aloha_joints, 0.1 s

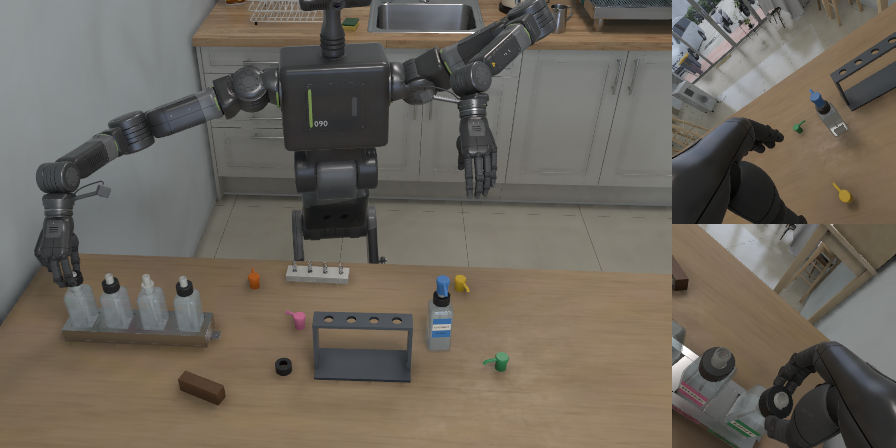R joints 48 72 -32 63 80 -64 -13, 489 -627 1038, -1 1 -100, 100 -8 -1, 30, tips 16 22 124, 24 68 125, 7 67 125, -10 43 56, -22 42 51. L joints -15 124 28 125 90 -55 58, 406 275 1187, 0 0 -100, -100 0 0, 96, tips 15 12 123, 21 -106 124, 4 -106 125, -13 -107 122, -28 -104 102. Torso joints 374. Base. Camera 1732 -91 2014, -82 4 -57, 6 100 -2
[-0.270, 2.161, 0.483, 2.190, 1.575, -0.953, 1.016, 1.00, 0.015, 0.012, 0.123, 0.021, -0.106, 0.124, 0.004, -0.106, 0.125, -0.013, -0.107, 0.122, -0.028, -0.104, 0.102, 0.831, 1.261, -0.564, 1.108, 1.400, -1.109, -0.225, 0.31, 0.016, 0.022, 0.124, 0.024, 0.068, 0.125, 0.007, 0.067, 0.125, -0.010, 0.043, 0.056, -0.022, 0.042, 0.051, 0.374, 0.000, 0.000, 0.000]

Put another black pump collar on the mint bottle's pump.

[-0.271, 2.162, 0.483, 2.189, 1.575, -0.953, 1.015, 1.00, 0.015, 0.012, 0.123, 0.021, -0.106, 0.124, 0.004, -0.106, 0.125, -0.013, -0.107, 0.122, -0.028, -0.104, 0.102, 0.987, 1.140, -0.542, 0.814, 1.528, -1.307, -0.817, 0.16, 0.017, 0.040, 0.120, 0.023, 0.059, 0.123, 0.006, 0.060, 0.122, -0.010, 0.043, 0.056, -0.021, 0.041, 0.051, 0.374, 0.000, 0.000, 0.000]
